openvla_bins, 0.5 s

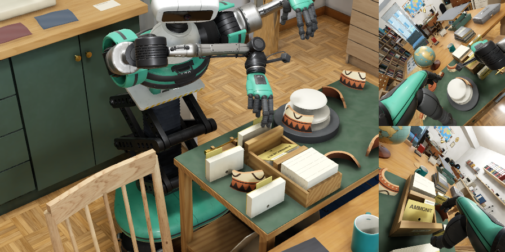R 223 -24 1937, -5 94 35, 17 35 -92, 70, tips 15 4 124, 23 89 126, 6 89 125, -10 40 66, -21 39 59. L 336 -314 2034, 2 82 57, -46 -50 73, 96, tips 15 12 123, 21 -106 124, 4 -106 125, -13 -107 122, -28 -104 102. Base. Camera 1235, -2 -82 -57

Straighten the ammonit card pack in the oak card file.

138 146 110 137 196 139 185 128 128 128 128 128 128 128 128 128 128 128 129 128 128 128 128 128 128 128 128 128 255 128 128 128 128 128 128 128 128 128 128 128 128 128 128 128 128 128 128
